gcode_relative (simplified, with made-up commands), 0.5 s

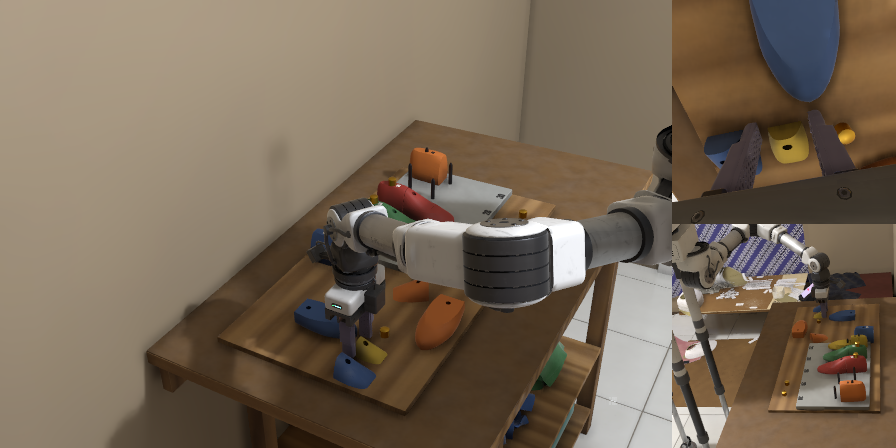R 690 128 33, 0 0 -100, -6 -100 0, 44. Base. Camera 199 1065 928, 41 -74 -54, -89 -46 -4

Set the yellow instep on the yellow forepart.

G91 G1 X0.0 Y0.0 Z-8.1 A0.0 B0.0 C0.0 S21.8
